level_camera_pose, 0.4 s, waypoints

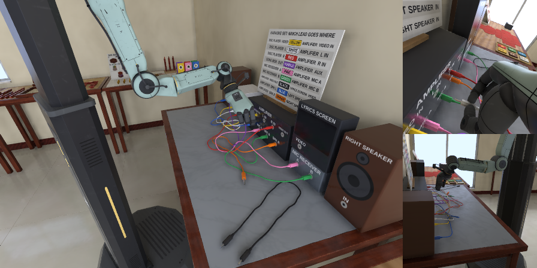R 191 409 805, 28 96 6, 20 0 -98, 0, tips 22 44 128, 25 66 131, 8 54 75, -13 52 67. Base. Camera 1310, -3 49 87, 100 6 0
R548602451528596506520500402000t500500500i500500500m500500500r500500500 B500500500

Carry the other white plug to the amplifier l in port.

R550603452528596506520500402001t501509496i502490495
